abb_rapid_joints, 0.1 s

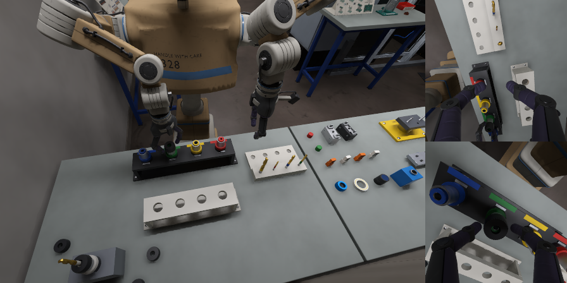R joints 121 0 -121 99 -55 26 62, 367 -78 154, 0 0 -100, -59 80 0, 48, tips 0 -33 146, 0 32 146. L joints 136 16 -123 89 -74 43 -26, 417 210 291, 0 0 -100, 100 -3 0, 33, tips 0 25 146, 0 -25 147. Torso joints 546. Base. Camera 784 42 738, -59 6 -81, 7 100 2
T_ROB_R: MoveAbsJ [121.3,-0.4,-121.2,98.6,-54.8,25.5,62.0], vmax, fine, tool0;
T_ROB_R: g_MoveTo 48.1;
T_ROB_R: Set_thumb [0.0,-32.6,146.0];
T_ROB_R: Set_index [0.0,32.1,146.3];
T_ROB_L: MoveAbsJ [135.6,16.3,-122.9,88.5,-73.8,42.7,-25.7], vmax, fine, tool0;
T_ROB_L: g_MoveTo 33.2;
T_ROB_L: Set_thumb [0.0,25.1,145.5];
T_ROB_L: Set_index [0.0,-24.7,146.6];
Set_torso [545.9];
Set_base [0.0,0.0,0.0];

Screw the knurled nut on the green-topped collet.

T_ROB_R: MoveAbsJ [123.9,-1.7,-125.3,99.5,-49.2,26.9,37.7], vmax, fine, tool0;
T_ROB_R: Set_thumb [0.0,-32.0,146.0];
T_ROB_R: Set_index [0.0,32.4,146.3];
T_ROB_L: MoveAbsJ [135.5,16.3,-122.9,88.6,-73.7,42.6,-25.6], vmax, fine, tool0;
T_ROB_L: g_MoveTo 33.6;
T_ROB_L: Set_thumb [0.0,25.8,145.8];
T_ROB_L: Set_index [0.0,-25.6,146.5];
Set_base [0.0,0.1,0.0];
